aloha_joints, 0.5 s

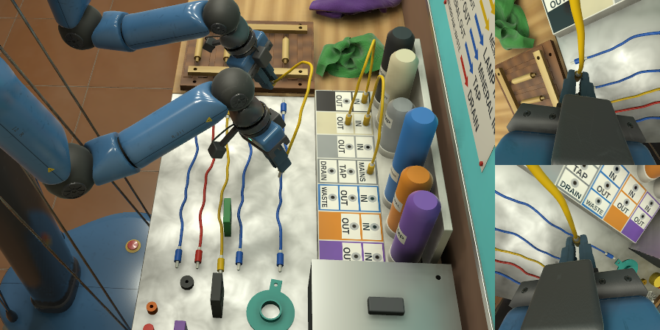R joints -24 8 104 -8 -91 -21, 530 -49 128, 39 2 -92, 64 -72 25, 11. L joints -7 -4 114 -9 -86 -25, 497 198 108, 42 11 -90, -45 -84 -31, 11. Torso joints 786. Base. Camera 528 -812 1111, -5 61 -79, 100 6 -2
[-0.130, -0.064, 1.984, -0.163, -1.497, -0.433, 0.12, -0.420, 0.147, 1.815, -0.140, -1.586, -0.373, 0.12, 0.786, 0.000, 0.000, 0.000]

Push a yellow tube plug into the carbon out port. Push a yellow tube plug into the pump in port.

[-0.058, 0.060, 1.751, -0.091, -1.147, -0.146, 0.00, -0.468, 0.346, 1.403, -0.134, -1.112, -0.017, 0.00, 0.786, 0.000, 0.000, 0.000]
